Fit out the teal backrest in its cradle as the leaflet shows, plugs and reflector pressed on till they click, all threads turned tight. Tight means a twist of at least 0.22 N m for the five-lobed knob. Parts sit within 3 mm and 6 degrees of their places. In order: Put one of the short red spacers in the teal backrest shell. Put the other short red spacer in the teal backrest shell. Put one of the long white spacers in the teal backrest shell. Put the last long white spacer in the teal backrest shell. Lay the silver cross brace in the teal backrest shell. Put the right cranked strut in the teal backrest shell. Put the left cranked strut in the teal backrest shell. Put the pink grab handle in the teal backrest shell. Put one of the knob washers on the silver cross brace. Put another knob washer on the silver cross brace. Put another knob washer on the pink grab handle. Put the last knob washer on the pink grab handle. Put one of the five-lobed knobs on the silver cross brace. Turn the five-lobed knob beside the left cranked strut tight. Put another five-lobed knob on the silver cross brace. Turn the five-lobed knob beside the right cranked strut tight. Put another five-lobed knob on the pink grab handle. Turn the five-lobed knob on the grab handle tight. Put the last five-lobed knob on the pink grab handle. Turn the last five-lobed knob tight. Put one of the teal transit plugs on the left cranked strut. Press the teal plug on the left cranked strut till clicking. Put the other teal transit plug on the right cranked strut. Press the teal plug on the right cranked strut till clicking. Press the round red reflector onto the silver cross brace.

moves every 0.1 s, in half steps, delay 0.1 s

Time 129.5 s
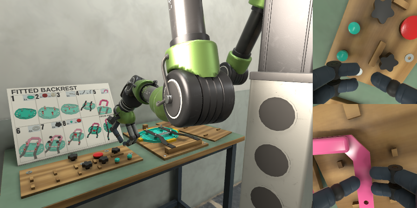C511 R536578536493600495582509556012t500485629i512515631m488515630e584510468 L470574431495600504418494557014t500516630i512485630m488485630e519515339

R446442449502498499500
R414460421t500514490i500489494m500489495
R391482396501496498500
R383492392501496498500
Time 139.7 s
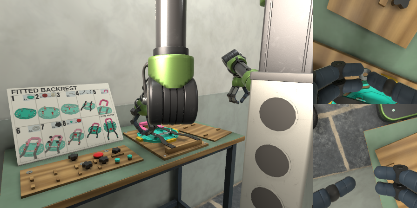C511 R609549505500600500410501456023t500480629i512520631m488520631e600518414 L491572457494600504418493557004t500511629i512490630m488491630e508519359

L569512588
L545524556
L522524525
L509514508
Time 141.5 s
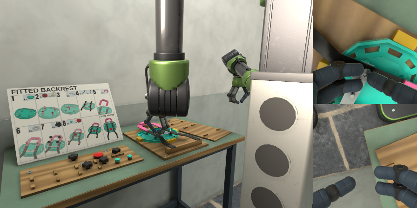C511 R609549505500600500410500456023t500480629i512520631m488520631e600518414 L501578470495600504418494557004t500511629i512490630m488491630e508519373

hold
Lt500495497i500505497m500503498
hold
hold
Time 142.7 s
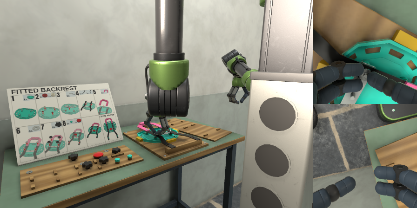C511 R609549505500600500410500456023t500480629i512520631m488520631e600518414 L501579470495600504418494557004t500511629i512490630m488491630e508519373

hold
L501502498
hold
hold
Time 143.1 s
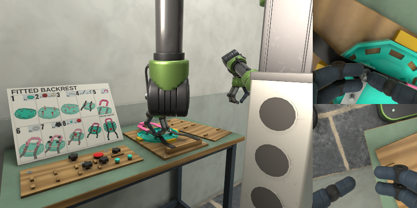C511 R609549505500600500410500456023t500480629i512520631m488520631e600518414 L501579470495600504418494557004t500511629i512490630m488491630e508519373

hold
Lt500496498i500504498m500502499
Lt500499500i500501500m500501500
Lt500501500i500499500m500499500
Lt500503500i500497500m500497500
Lt500504500i500496500m500496500
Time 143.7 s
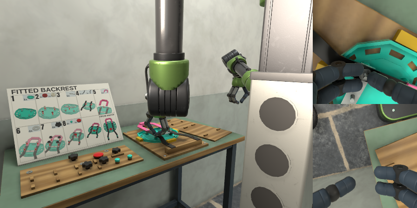C511 R609549505500600500410500456023t500480629i512520631m488520631e600518414 L501580470495600504418494557005t500512629i512489630m488490630e508519373

Lt500505500i500496500m500495500
L499498498m500497500
hold
L497492497t500501500
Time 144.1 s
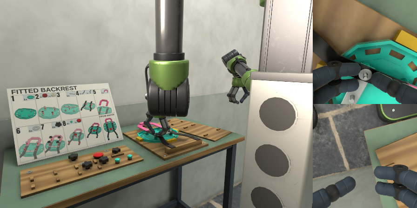C511 R609549505500600500410500456023t500480629i512520631m488520631e600518414 L501580470495600504418494557014t500517629i512486630m488486630e508519373

L488468489500498500500t500499500
L470446477500496500500t500499500
L432450453500490500500i500499501
L396468430500486500500m500499500
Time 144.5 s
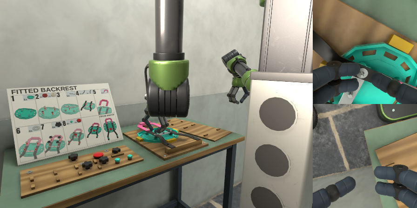C511 R609549505500600500410500456023t500480629i512520631m488520631e600518414 L496573468495600504417494555014t500516629i512485630m488485630e508520370

L372490412500482500500
L365496408500480500500
L362498407500480500500
L365498408499480502500
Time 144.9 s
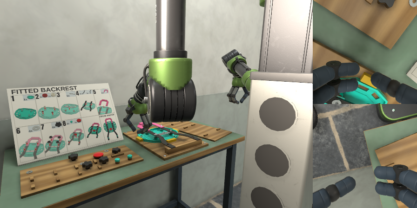C511 R609549505500600500410500456023t500480629i512520631m488520631e600518414 L474572453496600503411495546014t500516629i512485631m488485630e509519359

L365500408499480502500
L365500408499480502500
L362500407501480502500
L362498407501480502500
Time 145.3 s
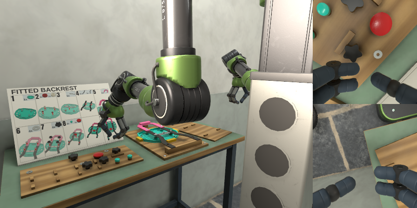C511 R609549505500600500410500456023t500480629i512520631m488520631e600518415 L452572438495600502407495535014t500516629i512485631m488485630e514519356

L363500409501480502500
L363500409499480502500
L361500409499480502500
L360498407499480502500
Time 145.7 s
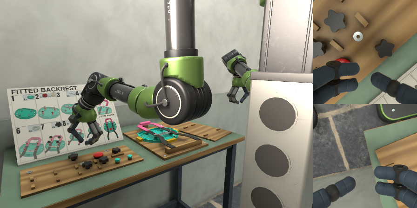C511 R609549505500600500410500456023t500480629i512520631m488520631e600518414 L426572420495600502403495523014t500516629i512485631m488485630e514519361

L360498407499480502500
L364502411498482501500
L373512416498482501500
L392524429501486502500
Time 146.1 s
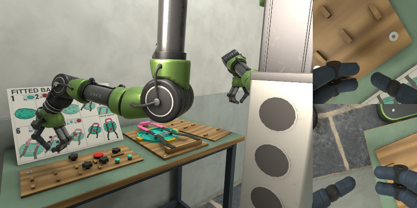C511 R609549505500600500410500456023t500480629i512520631m488520631e600518414 L406572407495600501401495513014t500516629i512485631m488485630e504520368

L429540450501490502500
L462546471
L486534489
hold
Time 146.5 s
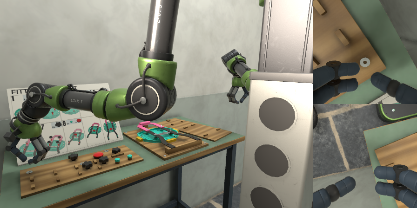C511 R609549505500600500410500456023t500480629i512520631m488520631e600518414 L396579401494600501401494509014t500516629i512485631m488485630e498519370

hold
L502500499
hold
hold
hold
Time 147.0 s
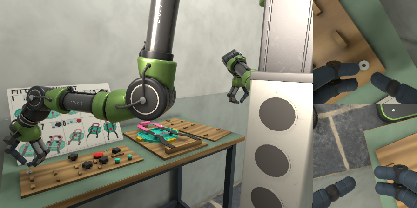C511 R609549505500600500410500456023t500480629i512520631m488520631e600518414 L396580401494600501401494509014t500516629i512485631m488485630e498519370

L500514500
L501530502
L501540502
L502538499
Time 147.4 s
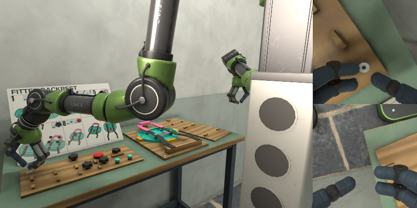C511 R609549505500600500410500456023t500480629i512520631m488520631e600518414 L396584401494600501401494509014t500516629i512485631m488485630e498519370

L502526499
hold
hold
L502502499500498500500t500496500i500504500m500504500
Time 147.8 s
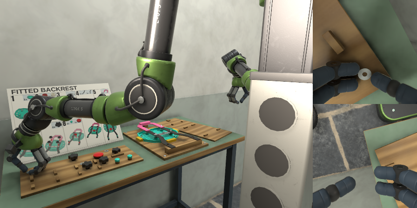C511 R609549505500600500410500456023t500480629i512520631m488520631e600518414 L396587401494600501401494509014t500516629i512485630m488485630e497519370

Lt500495500i500505500
Lm500505500
Lt500495500i500505500m500505500
Lt500495500i500505500m500505500
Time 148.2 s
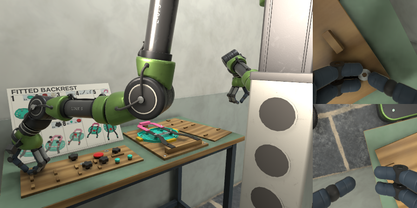C511 R609549505500600500410500456023t500480629i512520631m488520631e600518414 L396587402494600501401494508004t500511629i512490630m488490630e497519370

Li500505500m500505500
L503502497t500499499i500501499m500501499
Lt500496497i500502498m500502498
Lt500494496i500504497m500503497
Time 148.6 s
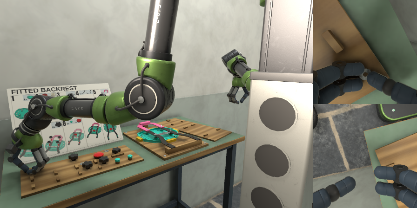C511 R609549505500600500410500456023t500480629i512520631m488520631e600518414 L396587401494600501401494508004t500511630i512490631m488490631e497519370

L501498498
L503494497t500495497
hold
hold
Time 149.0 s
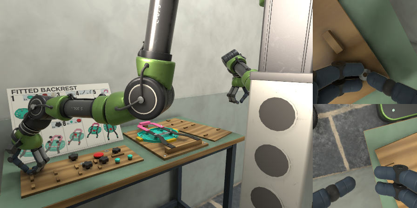C511 R609549505500600500410500456023t500480629i512520631m488520631e600518414 L396587401494600501401494508004t500511629i512490631m488490631e497519370

hold
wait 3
L502460501
L512424507
L546406530
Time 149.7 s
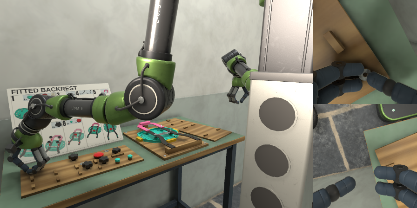C511 R609549505500600500410501456023t500480629i512520631m488520631e600518414 L397581402494600501401494508004t500511629i512490631m488490631e498519370

L587418556
L623448579500498500500
L639474591
L646492595500496500500
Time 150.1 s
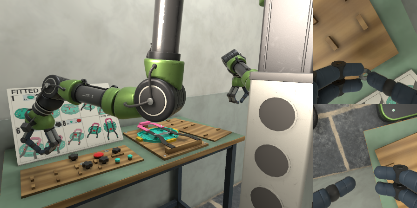C511 R609549505500600500410501456023t500480629i512520631m488520631e600518414 L410571411493600500401493508004t500511629i512490631m488490631e508520366

L647498597
L649500596499496498500
L649502596
L649502596501496498500
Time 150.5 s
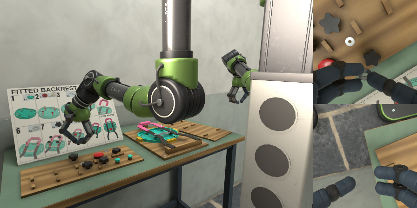C511 R609549505500600500410501456023t500480629i512520631m488520631e600518414 L435570427493600500400493506004t500511629i512490631m488490631e512519361

L649502596
L649500596502496499500
L649500598
L649500598
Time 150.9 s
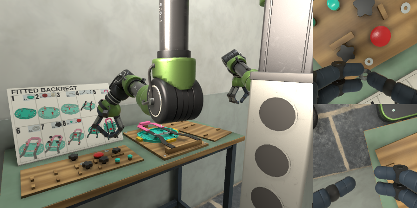C511 R609549505500600500410501456023t500480629i512520631m488520631e600518414 L460571444493600500400493504004t500511629i512490631m488490631e509520362

L649502598499496498500
L649500598
L650500600
L652500599501498498500
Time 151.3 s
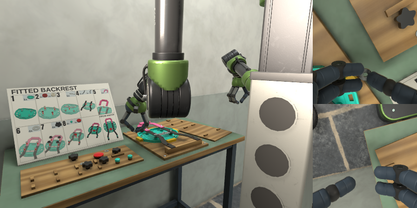C511 R609549505500600500410501456023t500480629i512520631m488520631e600518414 L484571460493600500400493502004t500511629i512490631m488490631e508519376

L649500598501496498500
L643500592
L630502583
L597516561
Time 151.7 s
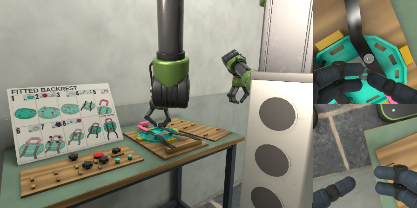C511 R609549505500600500410500456023t500480629i512520631m488520631e600518414 L509571477493600500400493500004t500511629i512490631m488490631e514515394

L561530538
L527530515
hold
hold
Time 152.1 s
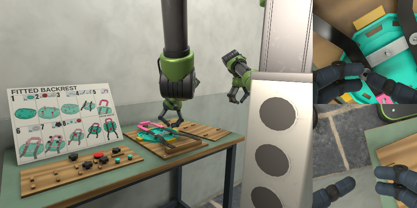C511 R609549505500600500410500456023t500480629i512520631m488520631e600518414 L519575484493600500400493500004t500511629i512490631m488490631e517513401

hold
L499498498
hold
L499500498
L499502498
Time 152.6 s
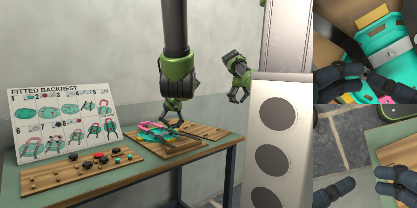C511 R609549505500600500410500456023t500480629i512520631m488520631e600518414 L519576484494600500400494500004t500511629i512490631m488490631e517513401

L499504498
L499506498
L499508498
L499508498
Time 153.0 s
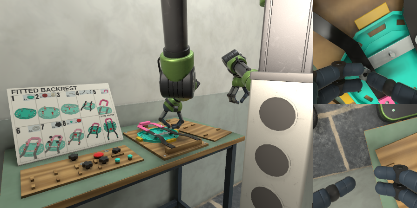C511 R609549505500600500410500456023t500480629i512520631m488520631e600518414 L519577484494600500400494500004t500511629i512490631m488490631e517513401

L499508498
L499508496
L499510496
L499514496
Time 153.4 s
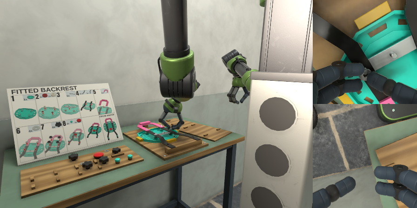C511 R609549505500600500410500456023t500480629i512520631m488520631e600518414 L519578483494600500400494500003t500511629i512491630m488491630e517513401

L499508498500498500500
hold
hold
hold
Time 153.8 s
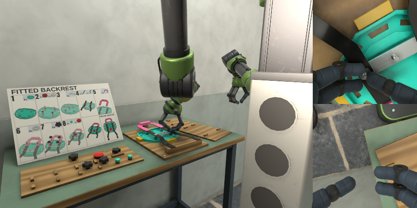C511 R609549505500600500410500456023t500480629i512520631m488520631e600518414 L519579484494600500400494499003t500511629i512491630m488491630e518512401

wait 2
Lt500497498i500502499m500502499
Lt500499500i500501500m500501500
Lt500502500i500498500m500498500
Lt500503500i500497500m500497500
Lt500505500i500495500m500495500
Li500495500m500495500
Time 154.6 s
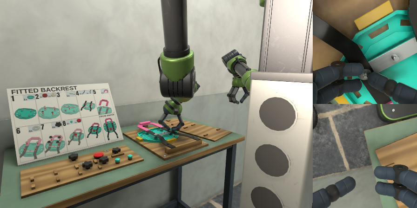C511 R609549505500600500410500456023t500480629i512520631m488520631e600518414 L519579484494600500400494499008t500514629i512488630m488488630e518512401

Lt500503500i500496500
hold
L494482495
L485454490500498500500
